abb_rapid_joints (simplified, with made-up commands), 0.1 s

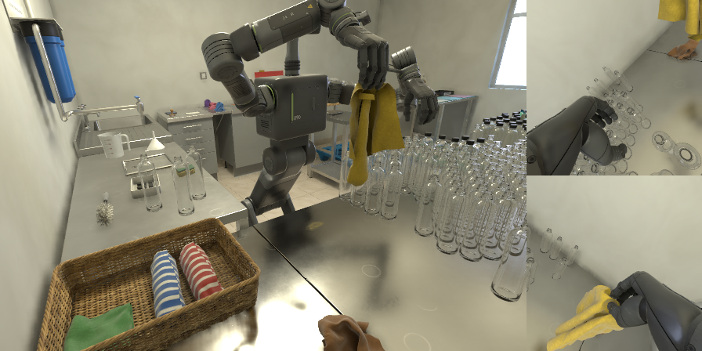R joints 128 43 -94 95 83 -84 55, 516 -195 542, 13 -1 -99, 99 -5 13, 0, tips 18 47 121, 22 60 126, 4 52 123, -12 50 122, -27 53 109. L joints 76 48 -46 120 68 -99 44, 438 184 393, 0 0 -100, -97 26 0, 46, tips 15 -16 124, 21 -78 125, 4 -78 125, -13 -78 122, -27 -80 110. Torso joints 362. Base. Camera 947 -806 604, -77 51 -38, 57 82 -4
T_ROB_R: MoveAbsJ [127.7,42.8,-93.7,95.4,82.5,-83.7,55.3], v10, fine, tool0;
T_ROB_R: g_MoveTo 0.0;
T_ROB_R: Set_thumb [17.9,47.5,120.7];
T_ROB_R: Set_index [21.7,60.1,126.3];
T_ROB_R: Set_middle [3.7,52.0,123.4];
T_ROB_R: Set_ring [-12.5,50.2,121.8];
T_ROB_R: Set_little [-27.4,52.9,109.1];
T_ROB_L: MoveAbsJ [75.5,47.6,-45.5,119.9,68.1,-99.4,44.1], v10, fine, tool0;
T_ROB_L: g_MoveTo 46.2;
T_ROB_L: Set_thumb [14.6,-16.4,124.2];
T_ROB_L: Set_index [21.1,-77.6,125.2];
T_ROB_L: Set_middle [4.0,-77.7,124.9];
T_ROB_L: Set_ring [-12.6,-77.8,121.7];
T_ROB_L: Set_little [-27.1,-79.7,109.7];
Set_torso [362.1];
Set_base [0.0,0.0,0.0];

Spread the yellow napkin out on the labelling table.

T_ROB_R: MoveAbsJ [128.5,41.5,-93.1,94.1,83.0,-84.8,55.4], v150, fine, tool0;
T_ROB_R: Set_thumb [19.0,65.8,111.3];
T_ROB_R: Set_index [19.5,39.8,118.0];
T_ROB_R: Set_middle [4.2,47.9,121.3];
T_ROB_R: Set_ring [-12.5,50.1,121.8];
T_ROB_R: Set_little [-27.5,52.8,109.1];
T_ROB_L: g_MoveTo 46.3;
T_ROB_L: Set_thumb [14.8,-15.8,124.2];
T_ROB_L: Set_index [21.1,-77.5,125.2];
T_ROB_L: Set_middle [4.1,-77.7,124.9];
T_ROB_L: Set_ring [-12.6,-78.0,121.7];
T_ROB_L: Set_little [-27.0,-79.8,109.7];
Set_base [0.1,0.0,0.0];
